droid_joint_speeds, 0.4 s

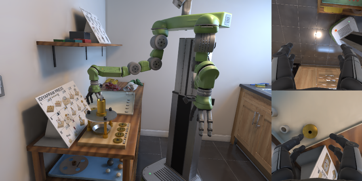R joints 22 9 56 27 144 113 4, 547 -379 928, 0 1 -100, -46 89 1, 71, tips 18 -44 147, 18 43 147, -18 43 146, -18 -43 146. L joints 38 -34 82 67 65 -154 80, 357 410 1027, 0 0 -100, -61 -79 0, 126, tips 18 74 147, 18 -74 146, -18 -74 147, -18 74 147. Torso joints 821. Base. Camera 1027 808 1378, -57 -78 -26, -81 58 4

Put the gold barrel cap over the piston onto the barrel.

[0.11, 0.17, -0.22, -0.10, 0.09, -0.20, -0.29, 0.43, 0.000, 0.000, 0.000, 0.000, 0.000, 0.000, 0.000, 0.000, 0.000, 0.000, 0.000, 0.000, 0.00, 0.00, 0.00, 0.00, 0.00, 0.00, 0.00, 0.00, 0.000, 0.000, 0.000, 0.000, 0.000, 0.000, 0.000, 0.000, 0.000, 0.000, 0.000, 0.000, 0.000, 0.000, 0.000, 0.000]
